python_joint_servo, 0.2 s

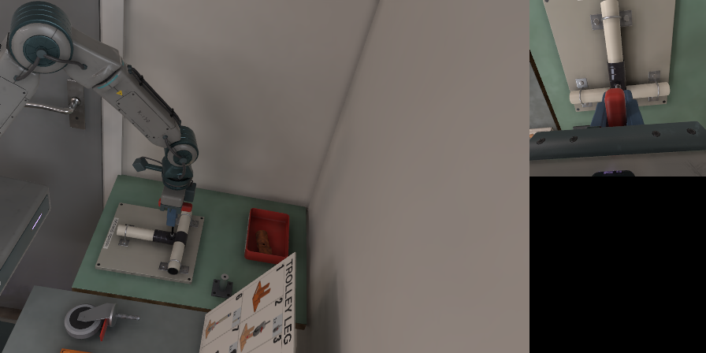R joints -25 27 -4 112 3 41 18, 486 177 104, -1 1 -100, -3 100 1, 17. Torso joints 499. Base. Camera 622 -706 1041, 5 76 -65, 98 10 19
arm.servo_j([-0.443, 0.477, -0.066, 1.963, 0.060, 0.709, 0.310])
arm.gripper.move(0.017)
torso.move(0.499)
base.move(0.000, 0.000, 0.000)

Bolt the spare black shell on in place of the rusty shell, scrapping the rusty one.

arm.servo_j([-0.556, 0.491, -0.198, 1.959, 0.145, 0.710, 0.763])
arm.gripper.move(0.000)
